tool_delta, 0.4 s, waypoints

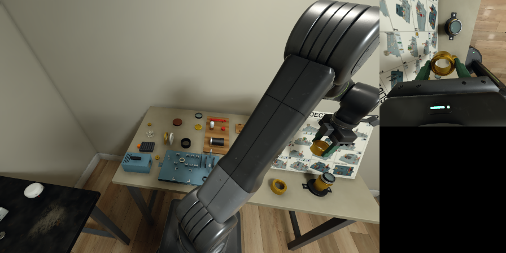R 502 517 410, 0 100 1, -1 1 -100, 59. Base. Camera 751, 0 70 71, 100 0 0

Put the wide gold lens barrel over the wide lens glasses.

R566545501500500487490 B500500500
